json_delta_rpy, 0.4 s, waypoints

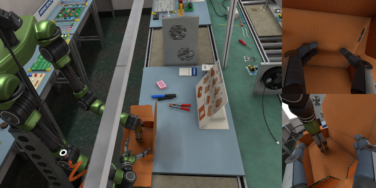R 516 -38 104, 39 91 -13, 90 -41 -13, 126, tips 0 -75 146, 12 73 147, -12 73 147. L 509 90 20, 7 -1 -100, -4 100 -1, 60, tips 0 39 146, 12 -37 146, -12 -38 146. Base. Camera 751 -873 1342, -15 71 -69, 99 10 -11

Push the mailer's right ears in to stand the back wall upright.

{"right": {"position": {"x": -11.9, "y": -0.2, "z": -16.0}, "rotation": {"roll": 0.2, "pitch": -10.9, "yaw": 0.6}, "thumb": {"thumb_x": 0.0, "thumb_y": -0.1, "thumb_z": -0.4}, "index": {"index_x": 0.0, "index_y": -0.4, "index_z": 0.1}, "middle": {"middle_x": 0.0, "middle_y": -0.1, "middle_z": -0.3}}, "left": {"position": {"x": -0.6, "y": 0.3, "z": -9.0}, "rotation": {"roll": -0.8, "pitch": 0.0, "yaw": -0.1}, "grip": 0.48, "thumb": {"thumb_x": 0.0, "thumb_y": -0.9, "thumb_z": 0.8}, "index": {"index_x": 0.0, "index_y": -3.5, "index_z": 1.0}, "middle": {"middle_x": 0.0, "middle_y": -0.2, "middle_z": 0.3}}}
